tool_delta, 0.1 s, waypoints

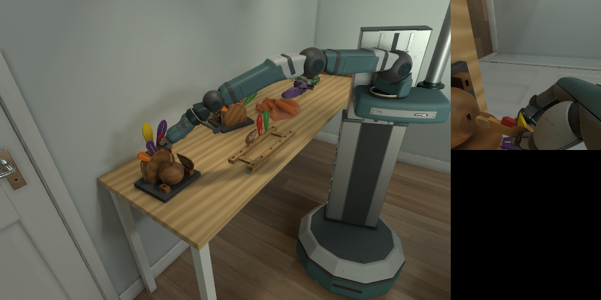R -244 473 843, -61 69 39, -56 -4 -82, 2, tips 14 39 124, 24 56 125, 6 56 125. Base. Camera 653, -4 52 86, 100 7 0

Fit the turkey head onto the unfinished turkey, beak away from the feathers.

R506500506501500501498t500508498i500497498m500497499 B500500500
